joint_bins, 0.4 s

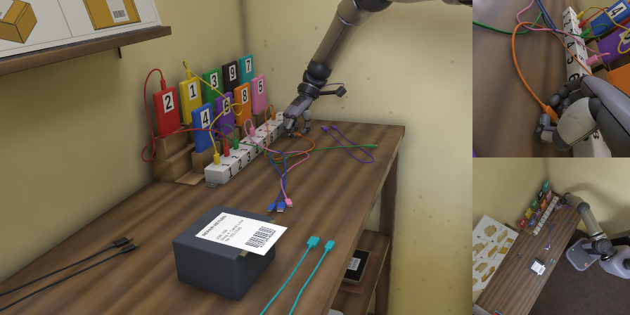R joints 87 109 3 49 -137 58 50, 5 -632 -2, 0 0 -100, 99 -16 0, 8, tips 14 25 91, 15 54 91, 6 37 63, -8 34 56. Torso joints 827. Base. Camera 894 117 419, -61 -70 -38, -73 68 -8

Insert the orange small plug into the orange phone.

133 129 124 125 126 129 129 15 128 132 128 129 126 128 128 128 128 128 128 128 128 128 128 128
